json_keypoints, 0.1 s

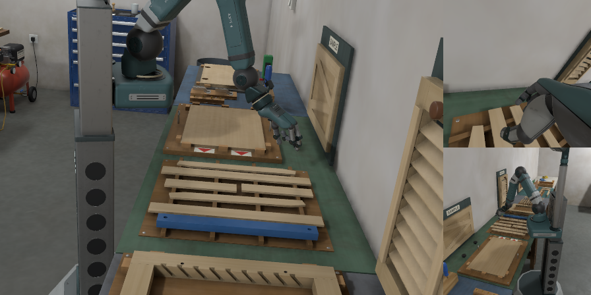R 457 -291 120, 32 12 -94, 46 -89 5, 34, tips 15 13 124, 16 81 125, 6 44 74. Base. Camera -157 -1546 643, 29 88 -37, 96 -27 8
{"arm": {"points": [418.1, -305.0, 232.8, 444.2, -267.0, 118.8, 469.0, -315.0, 121.3], "thumb": [15.2, 13.3, 124.1], "index": [15.7, 81.0, 124.9], "middle": [6.1, 43.8, 74.0]}, "base": [0.0, 0.0, 0.000]}

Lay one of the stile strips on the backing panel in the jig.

{"arm": {"points": [365.4, -326.4, 231.1, 398.2, -291.2, 117.9, 416.4, -342.0, 120.3], "thumb": [15.2, 12.9, 124.1], "index": [15.6, 81.1, 124.9], "middle": [6.2, 43.8, 74.1]}}
